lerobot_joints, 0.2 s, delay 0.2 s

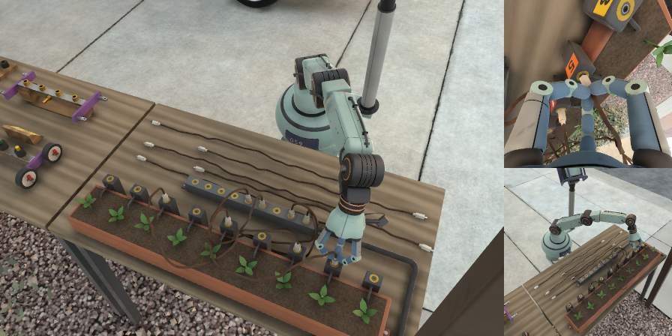R joints -30 44 33 -17 73 30, 655 308 980, 39 0 -92, 92 2 39, 2, tips 0 -5 129, 10 5 133, -10 5 134. Torso joints 123. Base. Camera 1165 354 1908, -57 -30 -77, -42 90 -3
{"j1.pos": -30.1, "j2.pos": 43.6, "j3.pos": 33.3, "j4.pos": -17.2, "j5.pos": 73.0, "j6.pos": 29.6, "grip.pos": 2, "thumb_x.pos": 0.0, "thumb_y.pos": -5.3, "thumb_z.pos": 129.4, "index_x.pos": 9.8, "index_y.pos": 5.2, "index_z.pos": 133.5, "middle_x.pos": -10.0, "middle_y.pos": 4.7, "middle_z.pos": 134.0, "t1.pos": 123.0, "forward.pos": 0.0, "left.pos": 0.0, "turn_left.pos": 0.0}

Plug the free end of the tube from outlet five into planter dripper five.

{"j1.pos": -29.9, "j2.pos": 44.4, "j3.pos": 34.5, "j4.pos": -17.1, "j5.pos": 71.7, "j6.pos": 29.8, "grip.pos": 0, "thumb_x.pos": 0.0, "thumb_y.pos": 1.0, "thumb_z.pos": 125.1, "index_x.pos": -8.2, "index_y.pos": -4.5, "index_z.pos": 119.7, "middle_x.pos": 8.7, "middle_y.pos": -4.8, "middle_z.pos": 119.4, "t1.pos": 122.6, "forward.pos": 0.0, "left.pos": 0.0, "turn_left.pos": 0.0}
